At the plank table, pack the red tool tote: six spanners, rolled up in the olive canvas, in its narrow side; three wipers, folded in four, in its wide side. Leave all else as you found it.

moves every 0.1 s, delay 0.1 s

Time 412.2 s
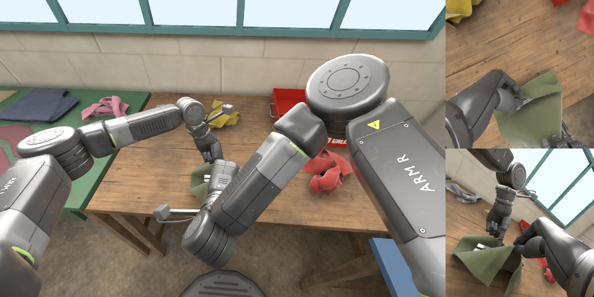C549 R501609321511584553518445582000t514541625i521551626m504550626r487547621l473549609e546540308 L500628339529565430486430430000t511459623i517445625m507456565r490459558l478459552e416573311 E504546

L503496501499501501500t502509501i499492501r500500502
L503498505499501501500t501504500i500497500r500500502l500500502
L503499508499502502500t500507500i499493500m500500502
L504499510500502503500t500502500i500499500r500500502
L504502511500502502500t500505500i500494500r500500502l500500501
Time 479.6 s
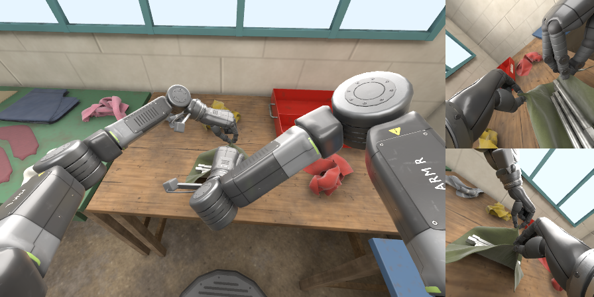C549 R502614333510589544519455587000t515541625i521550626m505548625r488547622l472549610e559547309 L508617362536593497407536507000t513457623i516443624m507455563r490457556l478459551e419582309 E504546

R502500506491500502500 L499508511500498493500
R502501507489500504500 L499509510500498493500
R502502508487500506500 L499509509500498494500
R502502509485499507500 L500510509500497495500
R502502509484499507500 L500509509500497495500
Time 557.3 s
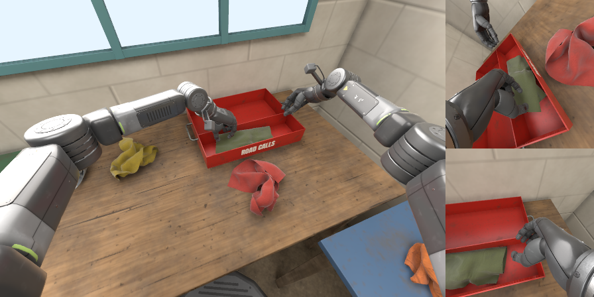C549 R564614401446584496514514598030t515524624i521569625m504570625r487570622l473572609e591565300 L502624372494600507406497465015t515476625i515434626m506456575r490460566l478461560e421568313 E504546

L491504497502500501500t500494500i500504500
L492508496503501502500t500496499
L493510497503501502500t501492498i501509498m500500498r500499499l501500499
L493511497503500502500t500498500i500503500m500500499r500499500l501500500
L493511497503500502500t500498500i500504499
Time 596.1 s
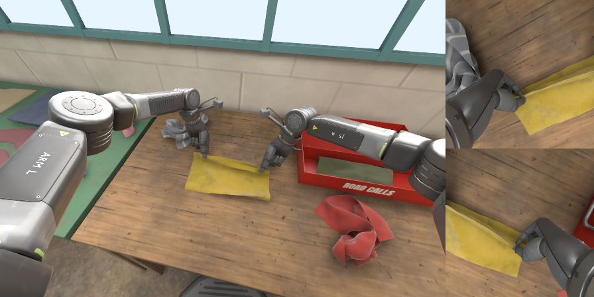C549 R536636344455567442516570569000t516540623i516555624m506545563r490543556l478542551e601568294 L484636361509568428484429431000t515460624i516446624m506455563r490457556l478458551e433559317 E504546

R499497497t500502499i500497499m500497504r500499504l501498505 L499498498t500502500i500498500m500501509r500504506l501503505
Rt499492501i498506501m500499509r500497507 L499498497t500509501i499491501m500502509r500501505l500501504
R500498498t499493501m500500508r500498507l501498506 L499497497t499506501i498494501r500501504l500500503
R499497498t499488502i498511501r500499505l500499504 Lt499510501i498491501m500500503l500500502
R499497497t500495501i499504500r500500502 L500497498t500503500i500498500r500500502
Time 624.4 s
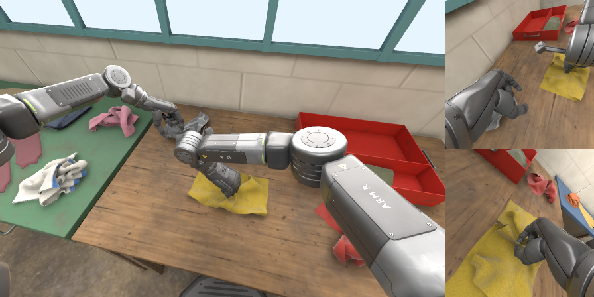C549 R505642329501600500596499472000t516539620i517555621m507543569r490540561l479540555e547572307 L458611366517594470414500450021t515478624i515428625m506456574r490460566l479461559e395554302 E504546

Rt499488503i498511503m500500502l500500502
Rt499484503i498515503m500500505r500500502l500500503
Rt499484502i498514502m500500505r500500502l500500503
Rt499486502i499512501m500500502r500500502l500500502
Rt499489502i499509501m500500501r500500502l500500502
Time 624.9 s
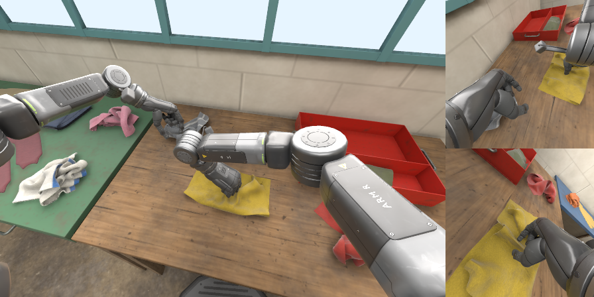C549 R505641329501600500596499472014t515526623i515568625m506543573r490540563l479540557e547572307 L458611366517594470414500450021t515478624i515428625m506456574r490460566l479461559e395554302 E504546

Rt500491501r500500502
Rt500497501i500500501r500500502l500499501
Rt501506499i501495499
Rt501517497i502485497m500500498r500500498l500500498
Rt502526493i503476493m500500497r500500497l501500497
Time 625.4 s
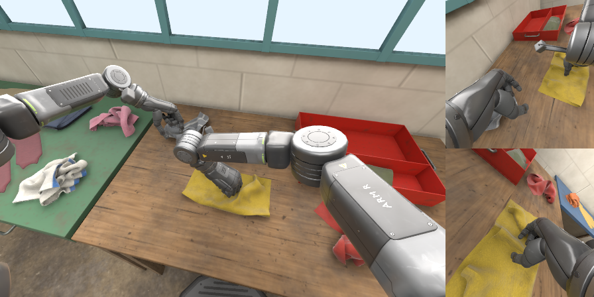C549 R505641329500600500596500472020t515523624i515573625m506543574r490540566l478539559e547572307 L458611366517594470414500450021t515478624i515428625m506456574r490460566l479461559e395554302 E504546

Rt502525492i503478493m500500497
Rt501511497i501490498m500500497r500500497l501501498
Rt500502501i500499501m500500497r500500497l501501498
Rt500501501i500500501m500500498r500500498
R501499499t500495502i499504502m500500502r500500501l501499501
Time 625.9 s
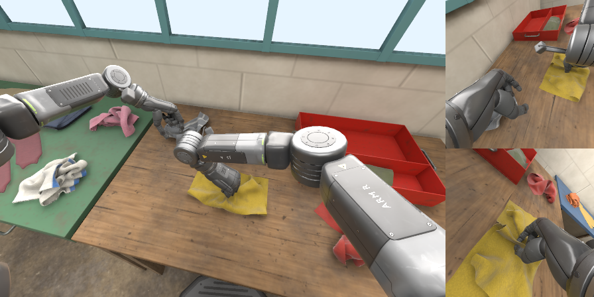C549 R505642329501600500596499472000t516541621i517557623m507543569r490540561l479540555e547572307 L458611366517594470414500450021t515478624i515428625m506456574r490460566l479461559e395554302 E504546

Rt499488503i498508503m500499503l500498503
Rt499486503i498510502m500499504r500500502
Rt499486502i498510501m500500502r500500502l500500502
Rt500488502i499508501m500501502
Rt499490501i499506501r500500502l500500501
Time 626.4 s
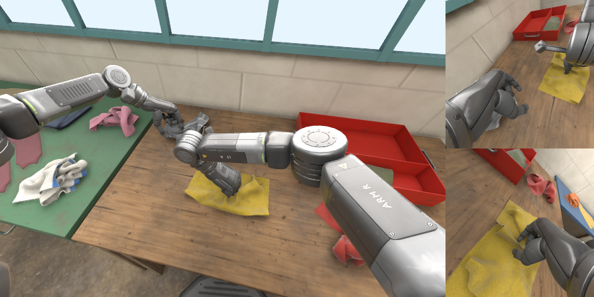C549 R505641329501600500596499472010t515530624i515567625m507542573r491540564l479539558e547572307 L458611366517594470414500450021t515478624i515428625m506456574r490460566l479461559e395554302 E504546

Rt500491501m499501501l500500501
Rt500499500i500499500r499500502
Rt501512498i502490498m500500499r499500500l500501500
Rt502523494i503480494m500500497r500500497l500501498
Rt503529490i504474490m500500497l501500497
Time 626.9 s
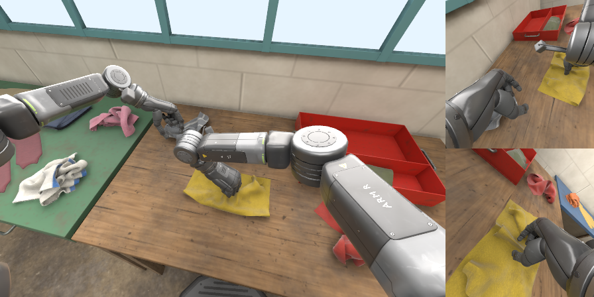C549 R505641329500600500596500472008t515531623i516564624m506543573r490540565l479539559e547572307 L458611366517594470414500450021t515478624i515428625m506456574r490460566l479461559e395554302 E504546

Rm500500497r500500497l501500497
Rt502517493m500500497r500500497l501501498
Ri503485494m500500497l500500498
Rt502517493i503484493m500500497r500500497l500500498
Rt502518493i503483493m500500497l500500498
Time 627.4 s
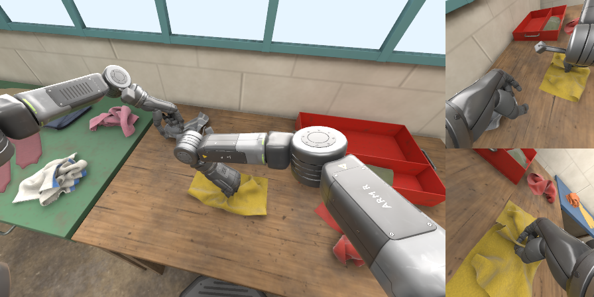C549 R505642329501600500596499472000t516541621i517556622m506544568r490540561l479540555e547572307 L458611366517594470414500450021t515478624i515428625m506456574r490460566l479461559e395554302 E504546

R501499499i502482492m500500497r500501497l500501498
Rm500500497l500501498
Rt501518492i500481492m500501498
Rm500501498r500501499l500501499
Rt502519491i502480491l500501499
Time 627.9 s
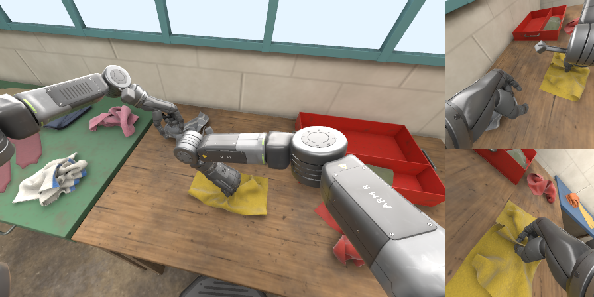C549 R505641329501600500596499472000t516542622i516556623m506544564r490541557l478541552e547572307 L458611366517594470414500450021t515478624i515428625m506456574r490460566l479461559e395554302 E504546

Rt503520491i504479491m500501499r499501499
Rr499501499
Rt502521491r499501499
Ri504479490r500501499
Rt503522490
R500499499
R501493499500499501500i504478490
R501486499500498501500
R501482499500498500500
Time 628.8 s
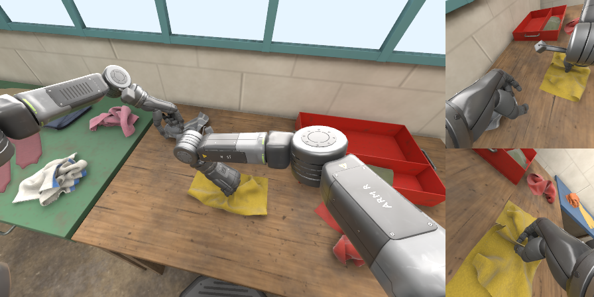C549 R505641329500600500596500472000t515541622i516556624m506545562r490543556l478542551e548571307 L458611366517594470414500450021t515478624i515428625m506456574r490460566l479461559e395554302 E504546

R501481499500498500500t503523490
R501481499500498500500
R501481499500498500500i503478489
R501482499i503477489
R501483499500498500500t502523489e499486502
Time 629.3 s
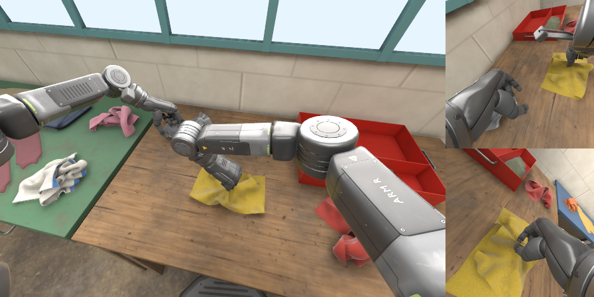C549 R505631329500600500597500476000t516541623i517556624m506545562r490543556l478542551e550566308 L458611366517594470414500450021t515478624i515428625m506456574r490460566l479461559e395554302 E504546

R500482499500498500500e498483502
R500483499500498500500e499484501
R501489499e499491501
hold
hold
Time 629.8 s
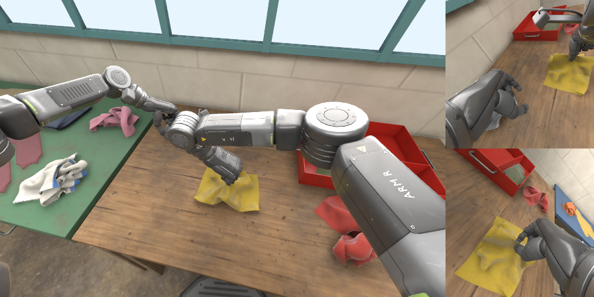C549 R505624329500600500598500479000t516541623i518556624m506545562r490543556l478542551e550559309 L458611366517594470414500450021t515478624i515428625m506456574r490460566l479461559e395554302 E504546

hold
hold
hold
R502496499500499500500
R502493499500498500500
R504488500500497500500
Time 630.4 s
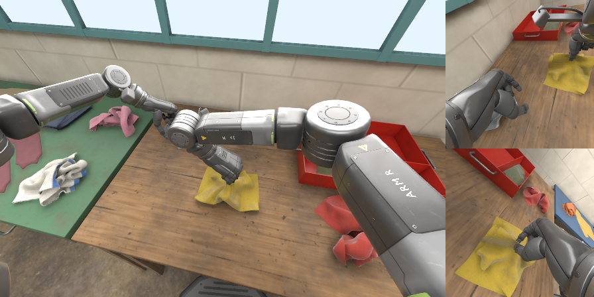C549 R505623329500600500598500480000t516541623i518556624m506545562r490543556l478542551e550559309 L458611366517594470414500450021t515478624i515428625m506456574r490460566l479461559e395554302 E504546

R505484501500496500500e502485501
R506480502500494500500e503481501
R506478502500493500500e505479500
R507477502500493500500e506481500
R508477503500493500500e508479499
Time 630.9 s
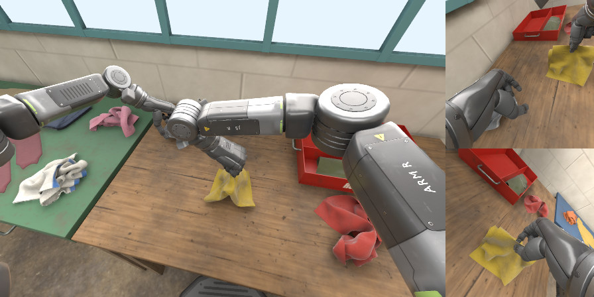C549 R507614330500600500599500489000t516541623i518556624m506545562r490543556l478542551e553551310 L458611366517594470414500450021t515478624i515428625m506456574r490460566l479461559e395554302 E504546

R510479504500492500500e508475498
R511479505500490500500e508472497
R514482506501487499500e508470496
R516484507501485498500e511470494
R518485508500484498500e511471493
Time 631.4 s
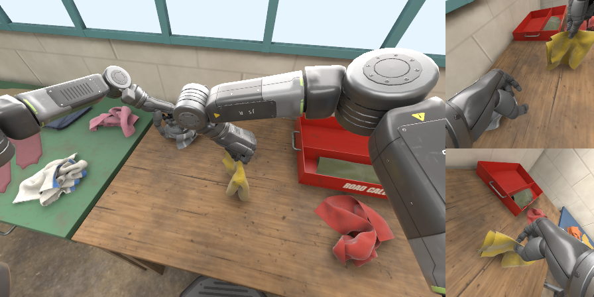C549 R513604333501600501600499508000t516541623i518556624m506545562r490543556l478542551e557538308 L458611366517594470414500450021t515478624i515428625m506456574r490460566l479461559e395554302 E504546

R518485509500484499500e512472492
R519486509500484499500e515477492
R519486509501484499500
R519487509501484498500
R520487510501484498500
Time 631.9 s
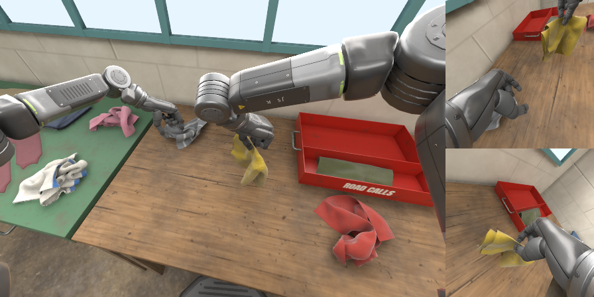C549 R522597338503600502593496537000t516541623i518556624m506545562r490543556l478542551e565525304 L458611366517594470414500450021t515478624i515428625m506456574r490460566l479461559e395554302 E504546

R521489511501484498500
R523492512502484498500
R524494513502485498500
R525496513502486499500
R525497513502486499500e530504491
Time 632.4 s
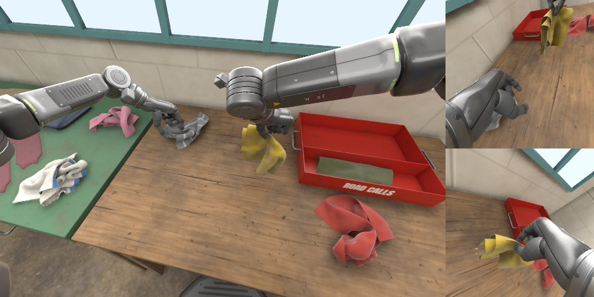C549 R534593345506600505579492561000t516541623i518556624m506545562r490543556l478542551e578520300 L458611366517594470414500450021t515478624i515428625m506456574r490460566l479461559e395554302 E504546

R525497514503485498500e530507491
R526497514503485498500e529503488
R526497513503486498500e528500486
R526497514503486498500
R525497514502486498500
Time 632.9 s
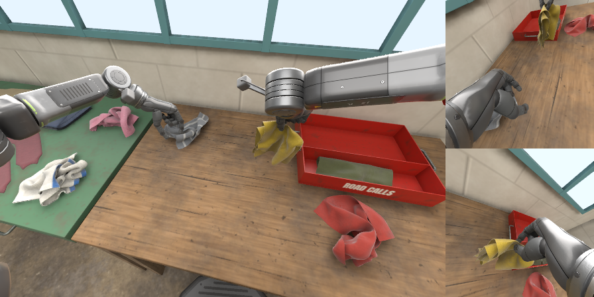C549 R547592353508599511560486579000t516541623i518556624m506545562r490543556l478542551e593522294 L458611366517594470414500450021t515478624i515428625m506456574r490460566l479461559e395554302 E504546

R523497512502487498500
R520497510502489499500
R514498507502492499500
R509498505501495499500
R504498502501497500500
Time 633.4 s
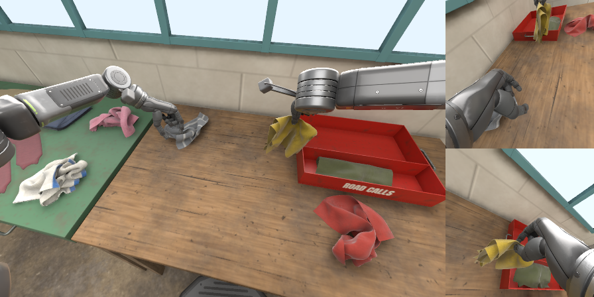C549 R556592359508598516542483589000t516541623i518556624m506545562r490543556l478542551e604524287 L458611366517594470414500450021t515478624i515428625m506456574r490460566l479461559e394554302 E504546

hold
hold
hold
hold
hold
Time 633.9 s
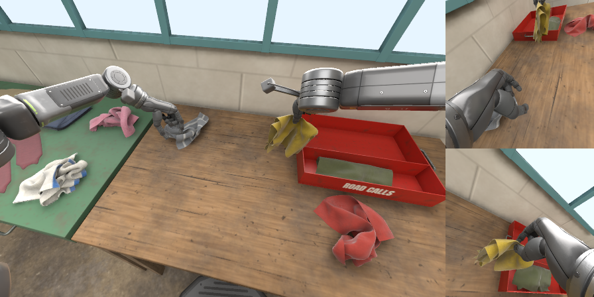C549 R557591360507598516541482589000t516541623i518556624m506545562r490543556l478542551e606524286 L458611366517594470414500450021t515478624i515428625m506456574r490460566l479461559e395554302 E504546

hold
hold
hold
hold
hold
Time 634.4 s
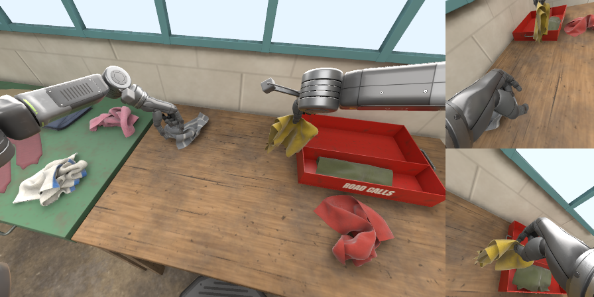C549 R557591360507598516541482589000t516541623i518556624m506545562r490543556l478542551e606524286 L458611366517594470414500450021t515478624i515428625m506456574r490460566l479461559e395554302 E504546

hold
hold
hold
hold
hold
hold
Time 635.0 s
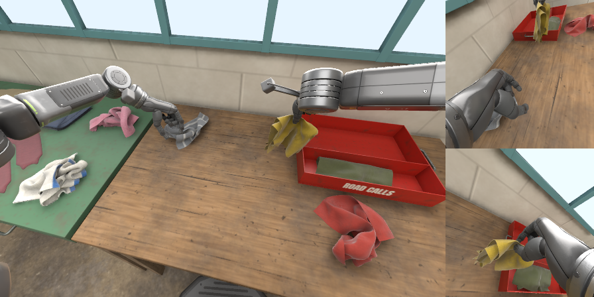C549 R557591360507598516541482589000t516541623i518556624m506545562r490543556l478542551e606524286 L458611366517594470414500450021t515478624i515428625m506456574r490460566l479461559e395554302 E504546

hold
R503496499
R506493500
R509488502501500500500
R513485503502500499500
R519483504502500499500
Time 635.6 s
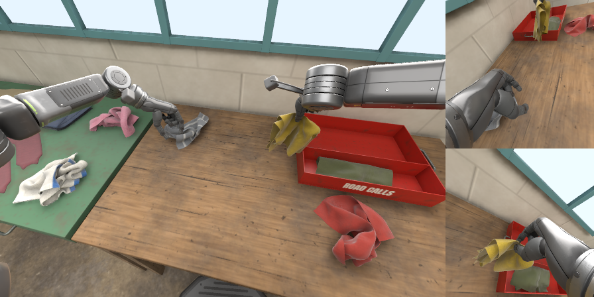C549 R559589360507598517541482589000t516541623i518556624m506545562r490543556l478542551e607523285 L458611366517594470414500450021t515478624i515428625m506456574r490460566l479461559e395554302 E504546

R525485505502500499500
R531489506502500499500
R536494506502500499500
R538497506503500499500
R539499506503500499500
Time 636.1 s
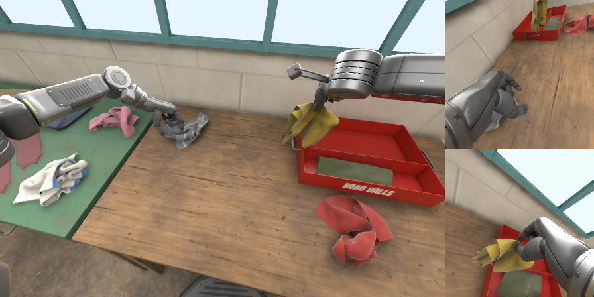C549 R573583364509598520540478589000t516541623i518556624m506545562r490543556l478542551e614524277 L458611366517594470414500450021t515478624i515428625m506456574r490460566l479461559e395554302 E504546

R539499506502500499500e515507484
R539499506502500499500e513506485
R539499507503500499500e512507486
R539499507503500499500e513513487
R539499506502500499500e513518488
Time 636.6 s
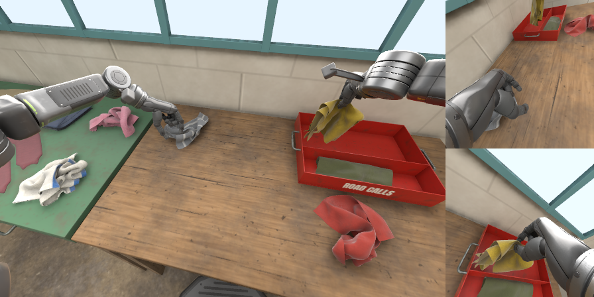C549 R593583368511596524540474588000t516541623i518556624m506545562r490543556l478542551e622528269 L458611366517594470414500450021t515478624i515428625m506456574r490460566l479461559e394554302 E504546

R540499506502500499500
R539499506503499499500
R538499507503499499500
R538499506502500499500
R538499506502500499500
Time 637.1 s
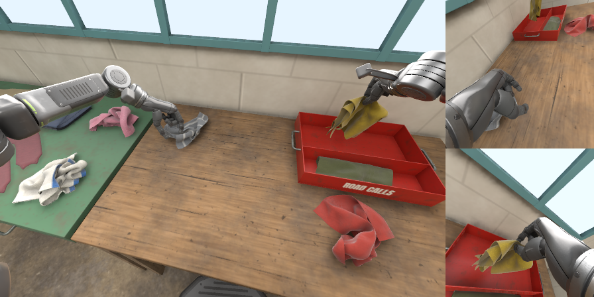C549 R614583371512595528539470587000t516541623i518556624m506545562r490543556l478542551e627535263 L458611366517594470414500450021t515478624i515428625m506456574r490460566l479461559e394554302 E504546

R537499506503500499500
R535501506503500499500
R533502506503500499500e500501501
R530503506502500498500e499501502
R528504506502500498500
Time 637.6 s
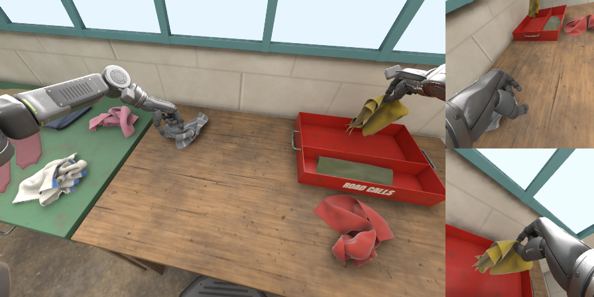C549 R633584375513594532538466586000t516541623i518556624m506545562r490543556l478542551e629537261 L458611366517594470414500450021t515478624i515428625m506456574r490460566l479461559e394554302 E504546

R526506505503500499500
R525506505503500499500
R525505505503500499500
R526506505502500499500e498509507
R525506505502500499500e498511508
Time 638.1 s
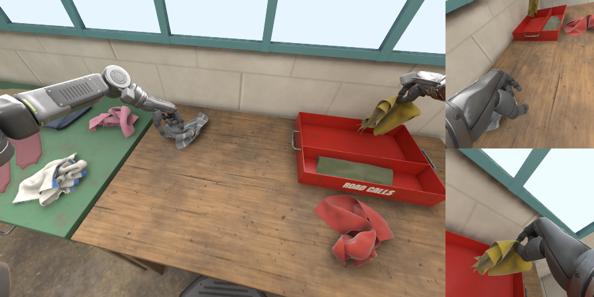C549 R648588379515592535537461584000t516541623i518556624m506545562r490543556l478542551e628540263 L458611366517594470414500450021t515478624i515428625m506456574r490460566l479461559e394554302 E504546

R524506505502500499500
R521507505503500499500
R517509505
R514511505502501499500
R510511505
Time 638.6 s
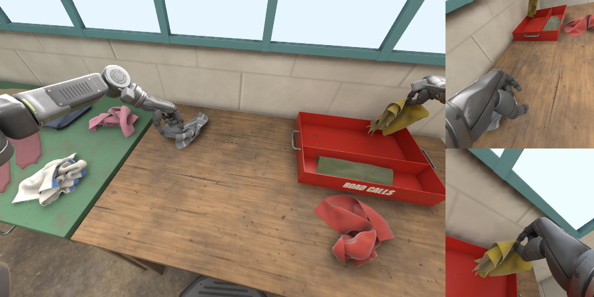C549 R660592382516591538537458583000t516541623i518556624m506545562r490543556l478542551e627545267 L458611366517594470414500450021t515478624i515428625m506456574r490460566l479461559e394554302 E504546

R507512504501500499500
R505512504
R504510503501500499500
R503507502
R501503501
